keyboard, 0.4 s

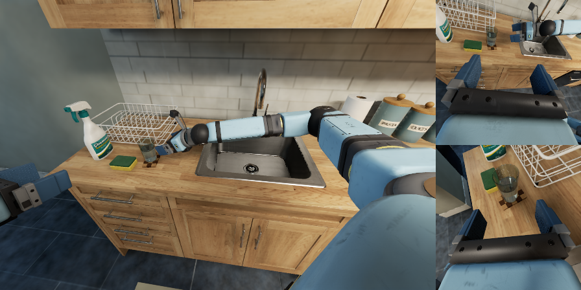R -202 380 542, -83 45 33, 37 0 93, 94. L -352 245 231, 31 26 91, 95 -9 -30, 94. Camera 510, 0 58 81, 100 0 0

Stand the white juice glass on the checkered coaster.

R> d3 r3 s1 k1 l1
